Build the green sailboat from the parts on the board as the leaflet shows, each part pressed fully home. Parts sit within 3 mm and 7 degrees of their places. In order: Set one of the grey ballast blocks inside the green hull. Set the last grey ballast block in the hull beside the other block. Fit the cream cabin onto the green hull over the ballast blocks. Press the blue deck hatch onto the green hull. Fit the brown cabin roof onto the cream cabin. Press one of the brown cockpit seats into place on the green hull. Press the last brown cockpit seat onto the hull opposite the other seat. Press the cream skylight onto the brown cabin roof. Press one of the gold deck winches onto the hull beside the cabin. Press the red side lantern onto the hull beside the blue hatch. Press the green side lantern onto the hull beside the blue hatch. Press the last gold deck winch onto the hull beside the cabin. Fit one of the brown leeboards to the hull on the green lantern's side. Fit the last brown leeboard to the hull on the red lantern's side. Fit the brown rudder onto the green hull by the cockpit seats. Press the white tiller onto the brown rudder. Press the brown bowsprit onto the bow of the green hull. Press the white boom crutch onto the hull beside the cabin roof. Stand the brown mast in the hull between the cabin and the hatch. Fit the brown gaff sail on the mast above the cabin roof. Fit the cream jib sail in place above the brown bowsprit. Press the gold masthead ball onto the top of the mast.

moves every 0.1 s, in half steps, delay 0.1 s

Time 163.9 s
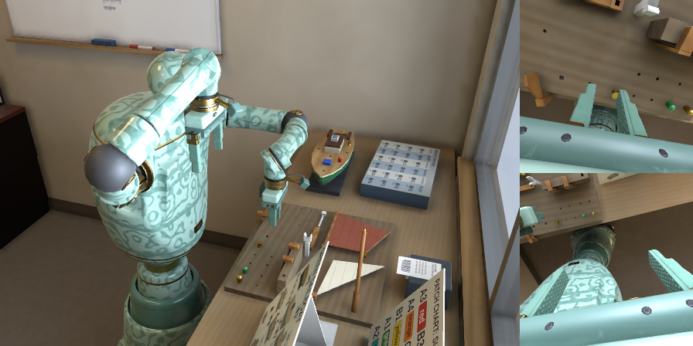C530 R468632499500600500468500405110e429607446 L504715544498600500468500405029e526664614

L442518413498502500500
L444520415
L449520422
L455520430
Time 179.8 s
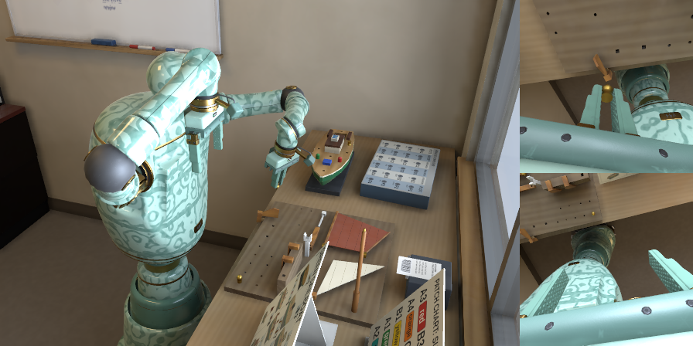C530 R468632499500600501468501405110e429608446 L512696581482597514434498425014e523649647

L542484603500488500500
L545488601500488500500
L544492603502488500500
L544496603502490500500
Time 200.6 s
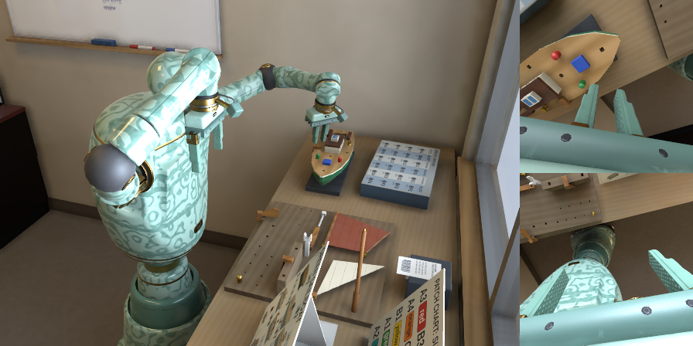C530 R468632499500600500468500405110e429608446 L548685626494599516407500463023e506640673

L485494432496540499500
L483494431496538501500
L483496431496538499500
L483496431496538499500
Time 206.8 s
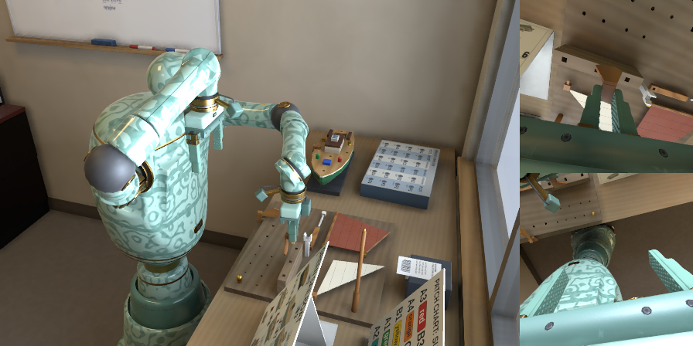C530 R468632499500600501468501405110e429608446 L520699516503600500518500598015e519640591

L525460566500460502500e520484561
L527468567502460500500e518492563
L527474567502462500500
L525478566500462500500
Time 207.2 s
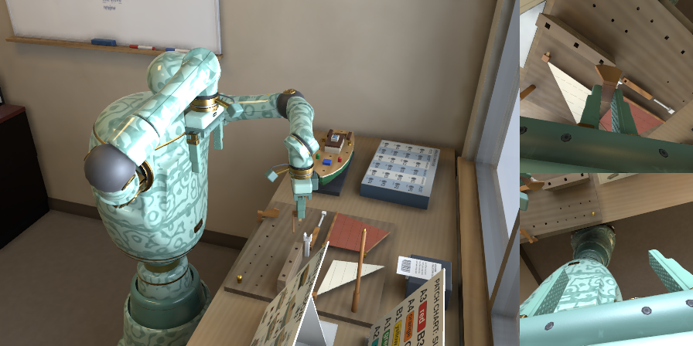C530 R468632499500600501468501405110e429608446 L526691529502600500490500599015e523637604

L525480566500462500500
L525482566502462500500
L525484566502462502500
L525486566500462502500
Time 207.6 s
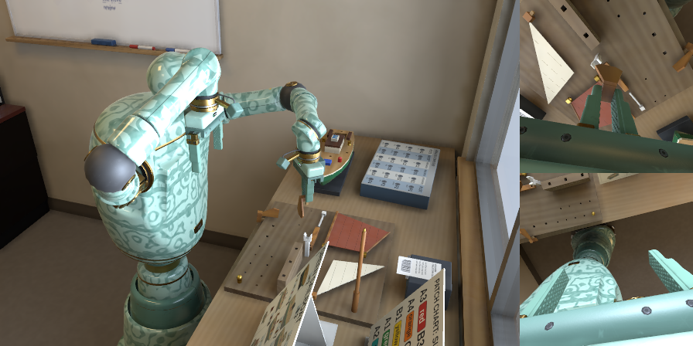C530 R468632499500600500468501405110e429608446 L532687543501600501463499593015e525636617

L526488564500462500500
L526488564500460500500
L525490566500460500500
L525492566500462500500
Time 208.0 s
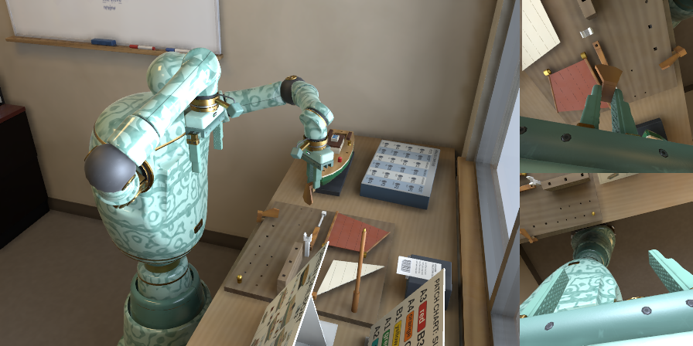C530 R468632499500600501468501405110e429608446 L538684557500600501438500579015e525636630

L525492566502462500500
L526494564502462500500
L526494564500462500500
L525496566500462500500
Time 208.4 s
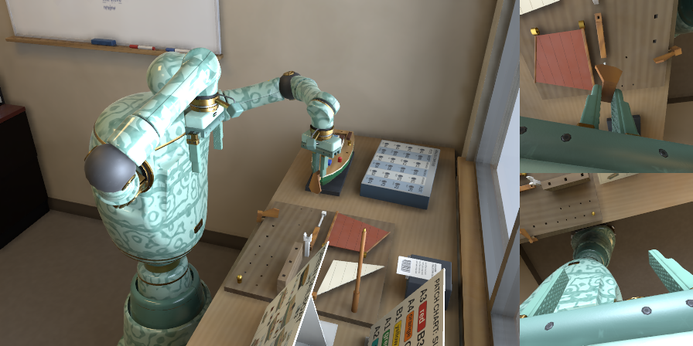C530 R468632499500600501468501405110e429608446 L544683570500600501419499559015e523636641

L525496566500462500500
L525498566500460500500
L525500566500462500500e487516542
L525500566500462500500e485514542
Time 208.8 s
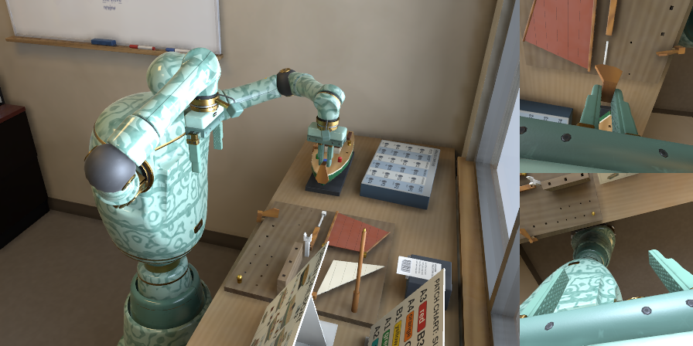C530 R468632499500600500468501405110e429608446 L549682584500600501406499534015e520638651

L527502567500462500500
L526502564502462500500
L526502564502462500500
L526502564500460500500
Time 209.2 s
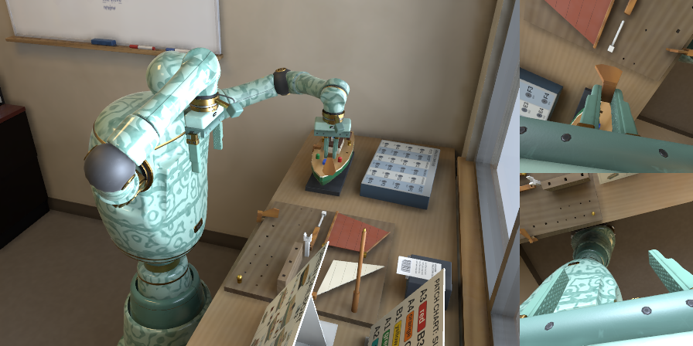C530 R468632499500600500468500405110e429607446 L554683596499600501401499511015e517639657

L526504564500462500500
L525506566500462500500
L525506566500462498500
L525508566500460498500
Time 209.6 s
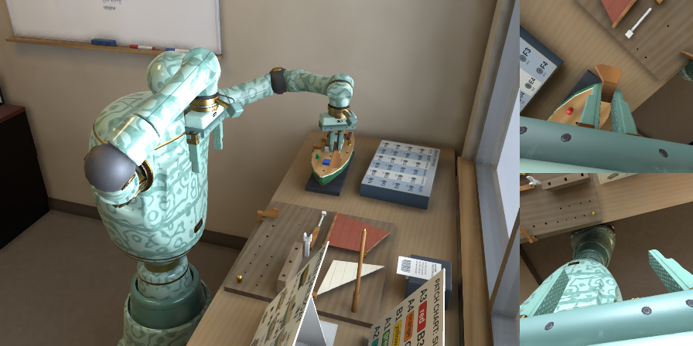C530 R468632499500600500468501405110e429607446 L561684611499600500402499479015e513641665

L526508564500462500500
L526510564500462500500
L527510567502462500500
L527512567502462500500
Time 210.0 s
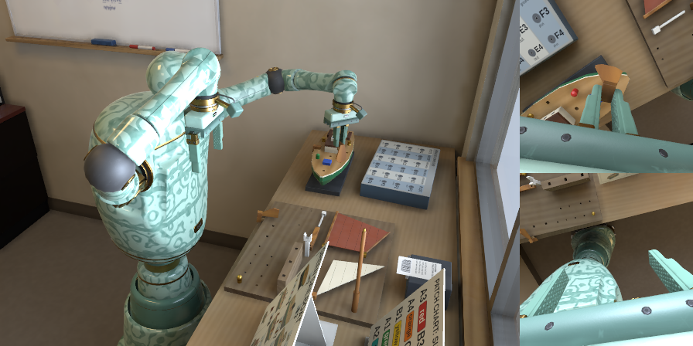C530 R468632499500600500468500405110e429607446 L566686623499600500410499456015e510643669

L526514564500462498500
L526516564500460498500
L525518566500462498500
L525520566500462500500
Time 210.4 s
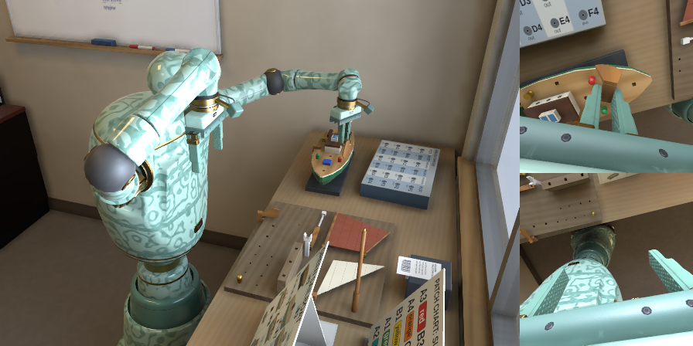C530 R468632499500600500468500405110e429607446 L572689636499600500426499433015e509644671

L526522564500462500500
L526526561502464498500
L525530558502466498500
L520532551502470498500
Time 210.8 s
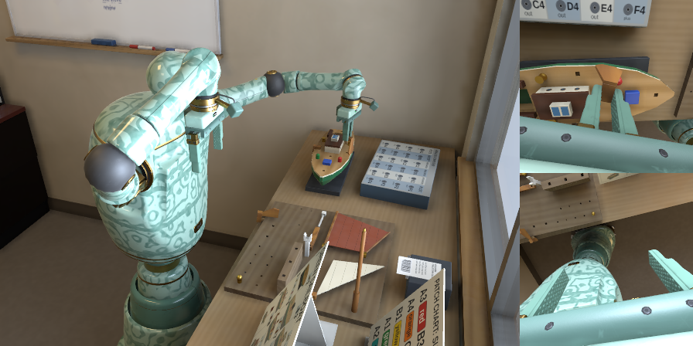C530 R468632499500600500468500405110e429607446 L578695651499600500450499413015e509647671

L517534544500474500500
L513536535500480500500
L509536524500486498500
L505532513500492498500
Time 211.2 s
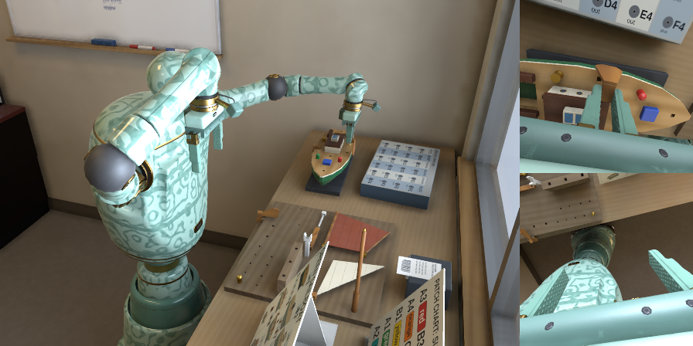C530 R468632499500600500468500405110e429607446 L582701659499600499465499407015e510650670

L503524507500496500500
hold
L498502500
hold
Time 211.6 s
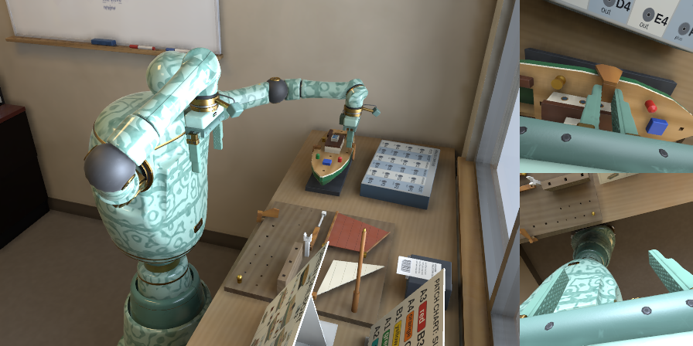C530 R468632499500600500468500405110e429607446 L583707661499600499468499405015e510652670

hold
hold
L498502502
L494504501
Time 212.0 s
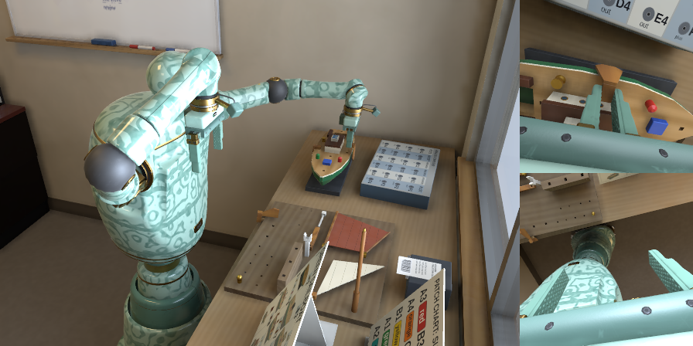C530 R468632499500600500468500405110e429607446 L582707661499600500468499405015e510652670

L491506502502500500500
L493506503
L496508501
L498510500
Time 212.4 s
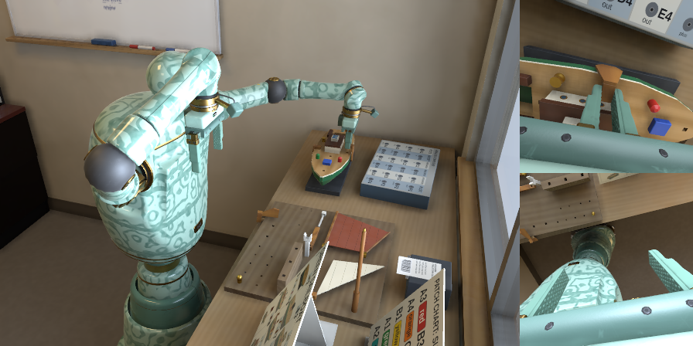C530 R468632499500600500468500405110e429607446 L581708662499600500468500405015e509653671

L498510500
L498510500
L500510500
L500512500
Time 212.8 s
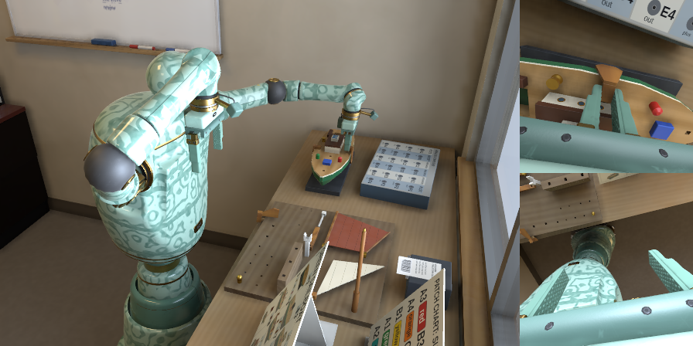C530 R468632499500600500468500405110e429607446 L581711662499600500468500405015e509654671

L500510500
L500510500
L500510500
L500510500
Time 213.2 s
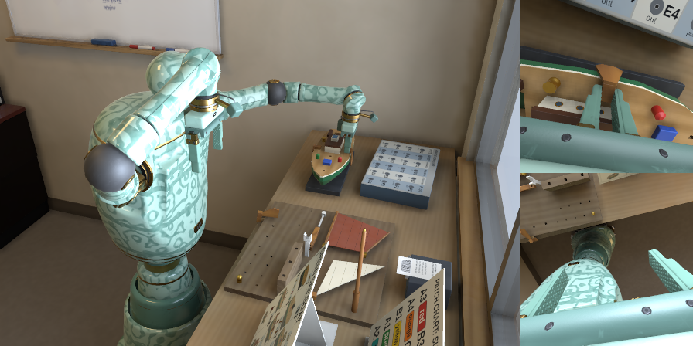C530 R468632499500600500468500405110e429607446 L581713662499600500468500405015e509655671

L500506500
hold
hold
L500500500500500500510
L500500500500500500508
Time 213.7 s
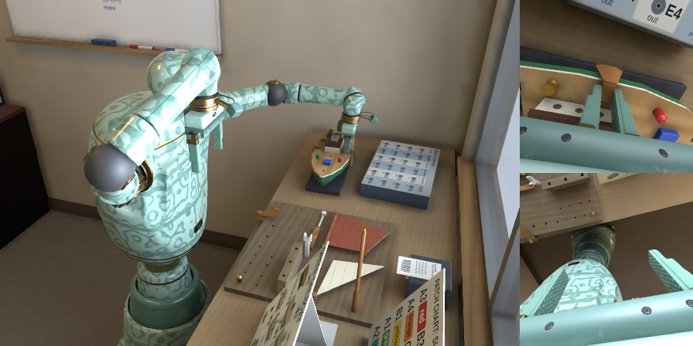C530 R468632499500600500468500405110e429607446 L581714662499600500468500405023e509655671

hold
hold
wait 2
L500486500
L498472498
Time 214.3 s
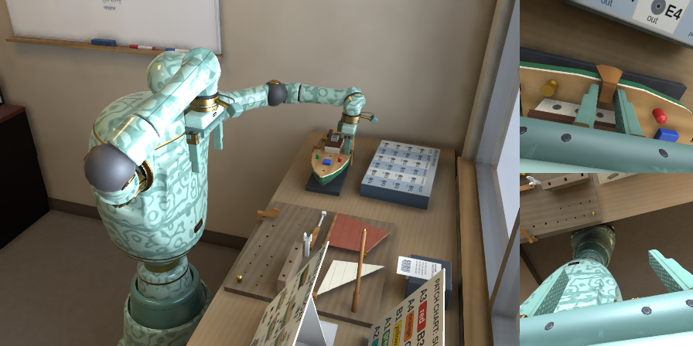C530 R468632499500600500468500405110e429607446 L581714661499600500468500405023e509655671

L498454491498496498500
L498444479497492493500
L500444459497486487500
L499454443496480479500
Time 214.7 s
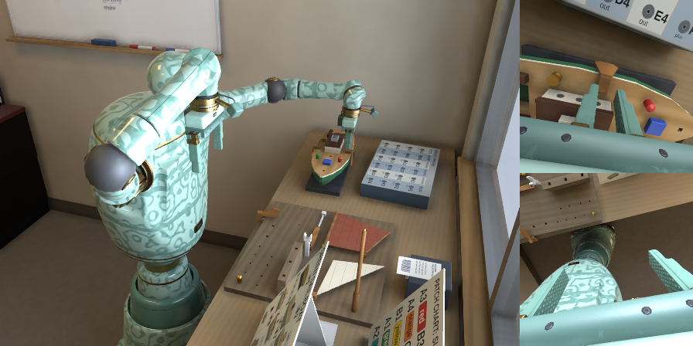C530 R468632499500600500468500405110e429607446 L581704658502600499472500404023e508651673

L500470431495476474500
L499482426495474473507
L501492427495472474500
L501498427497472473500
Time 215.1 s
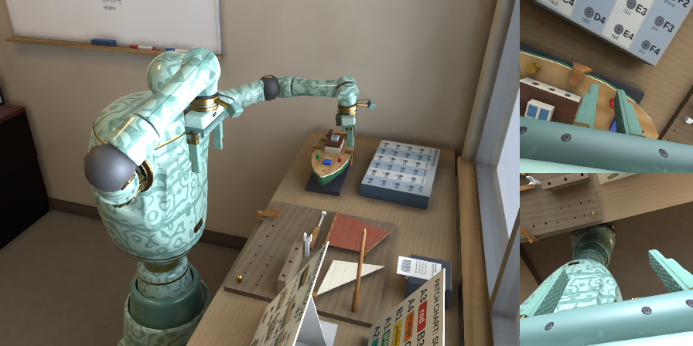C530 R468632499500600500468500405110e429607446 L581699644520598498489501401030e504653677

L501502427500474471500
L500506429499474473500
L499508434501474476500
L500510439503476476500
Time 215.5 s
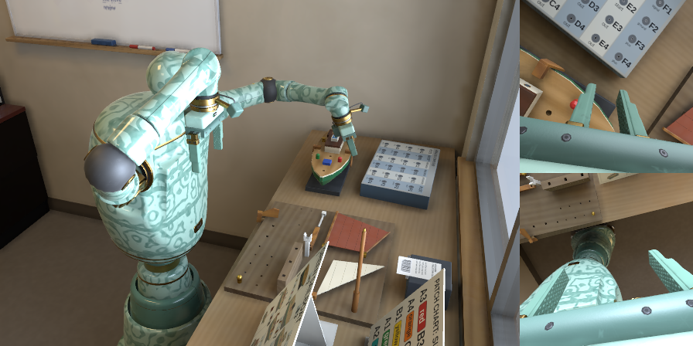C530 R468632499500600500468500405110e429607446 L581699631537593502506500400030e505655676

L499510447502480478500
L499508457502484482500
L499506467503488486500
L499504475502490490500
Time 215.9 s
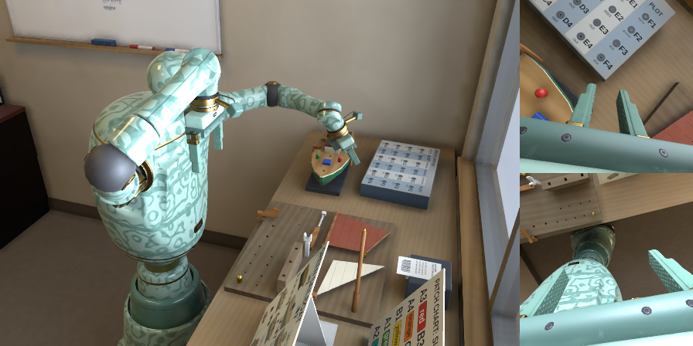C530 R468632499500600500468500405110e429607446 L581701619551586511522500402030e509657671

L497504485
hold
hold
hold
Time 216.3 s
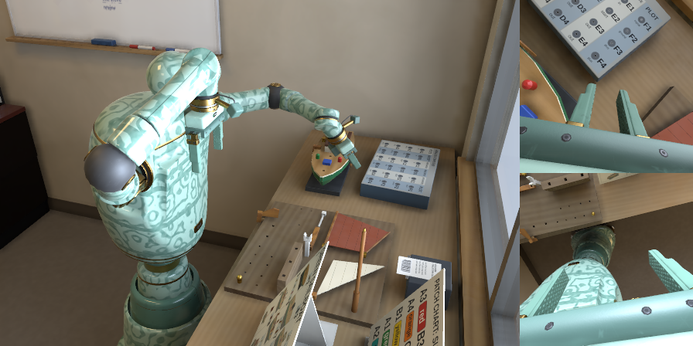C530 R468632499500600500468500405110e429607446 L580702616553584513525499403030e510658670

B499501499
L500498500 B496502496
B492505491
B487509487
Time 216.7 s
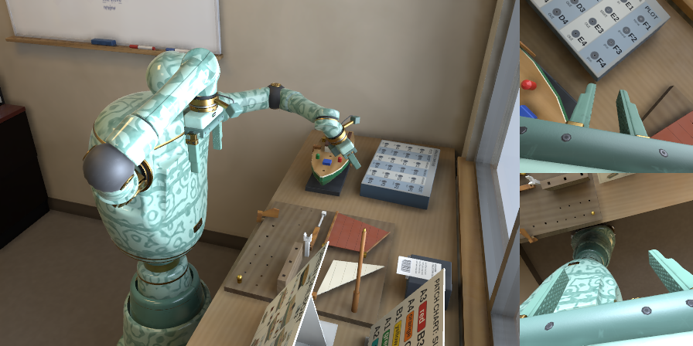C530 R467632499500600500467500406110e427607447 L580702615553584513524500403030e510658670

B483512482
B479514478
B475517474
B471520470
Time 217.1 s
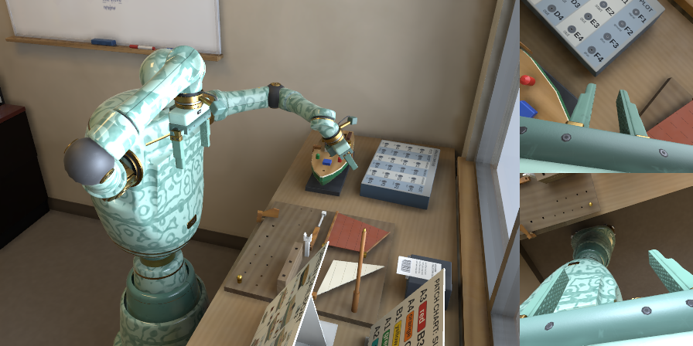C530 R458632504500600500462500407110e417607452 L577702614553584510519500402030e510658671

B467523466
B464525462
B461528459
B459529456
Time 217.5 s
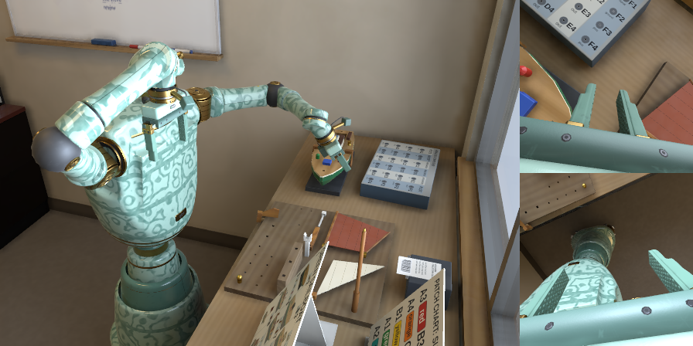C530 R438632515500600500452501412110e391607470 L570702610554584504508500400030e510658675

B456531454
B455532452
B452534450
B451535449
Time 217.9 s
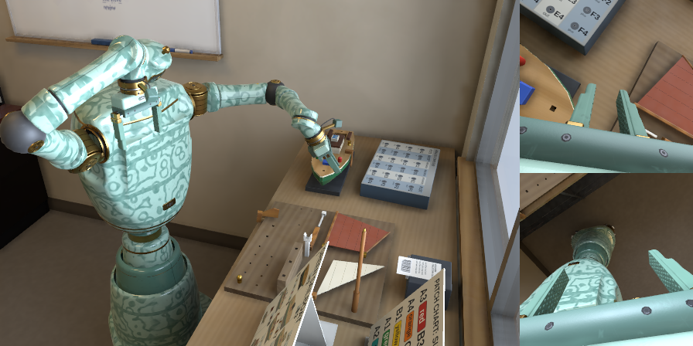C530 R417632530500600500440501420110e364607493 L560702607554584496494500400030e511658680

B450536448
B450537447
B450536446
B451536447
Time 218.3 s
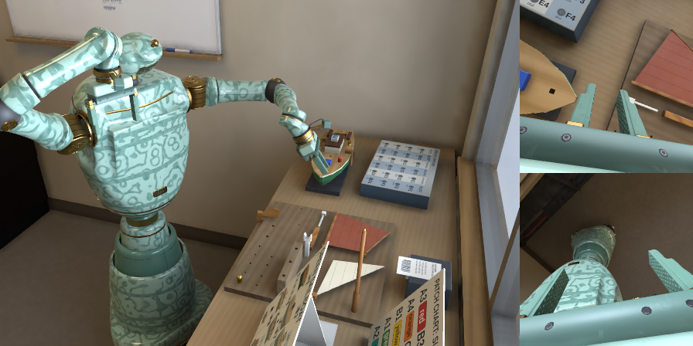C530 R399632549500600500430501428110e344607515 L551702605553584489480500402030e511658684

B452535449
B452535450
B452534450
B455532452
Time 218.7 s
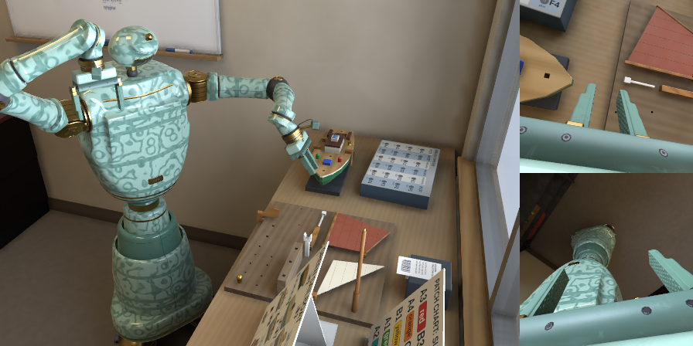C530 R382632571500600500420501440110e322607546 L541702605551584481466500406030e513658688

B457530454
B459529457
B463526461
B466524464
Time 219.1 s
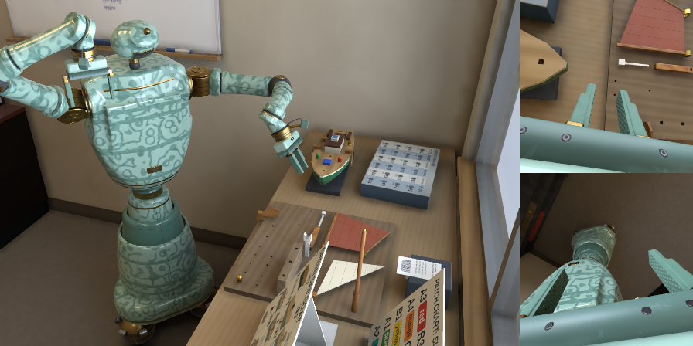C530 R370632593501600500413501451110e307607577 L532702606548584475454500411030e515658692

B468522467
B472520471
B476517475
B480513479
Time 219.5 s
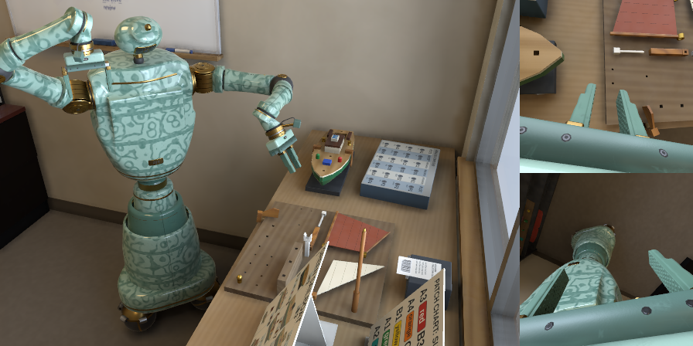C530 R363632610501600500409500459110e299607600 L526702607546584470446499416030e517658694

B484510483
B489508488
B493505493
hold
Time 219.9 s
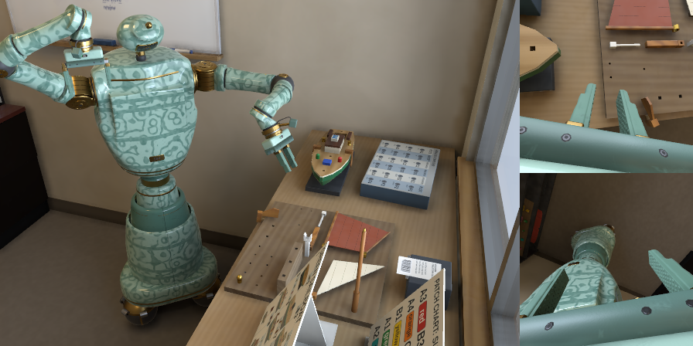C530 R361632618500600500407500463110e295607614 L523702608544584468442499418030e518658696

hold
hold
hold
hold
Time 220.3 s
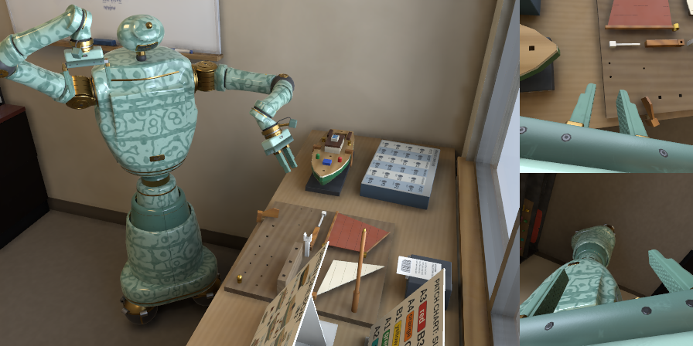C530 R361632618500600500407500463110e295607614 L523702608544584468442500418030e518658696

L493504496498496498500
L482510488495494493500
L471516480494490491500
L462522476492484488500e488480451
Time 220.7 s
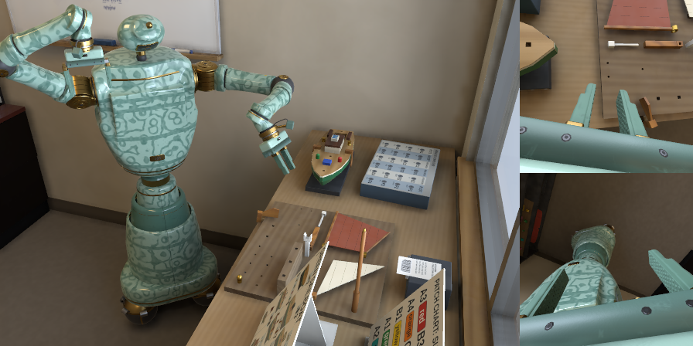C530 R361632618500600500407500463110e295607614 L520704605549581468446499416030e517659692

L453530470491480484500e478446428
L448532467490478480500e462432405
L446534464490476478500e443440388
L446538464491474476500e426460381
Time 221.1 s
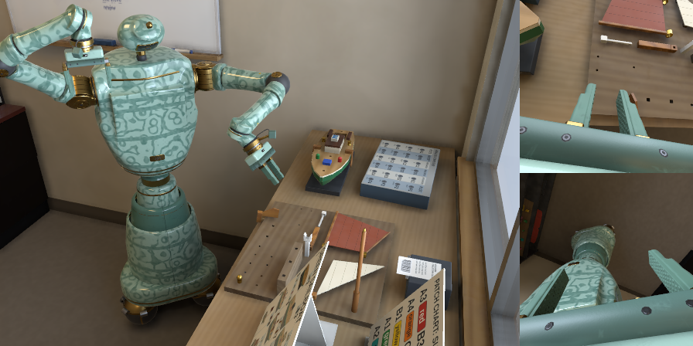C530 R361632618500600500407500463110e295607614 L510710600562573471457500410030e513650680

L446538464491474476500e413484384
L444540464491474476500e400508388
L444540464493474476500e390520398
L446540466495476474500e389536414
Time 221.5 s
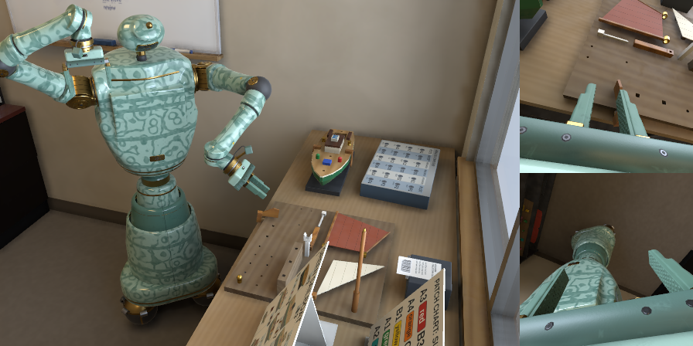C530 R361632618500600500407500463110e295607614 L498719591580557481477500403030e490647651

L449538469497478477500e394550431
L457534473498482481500
L468532479499484484500
L477530483499488485500
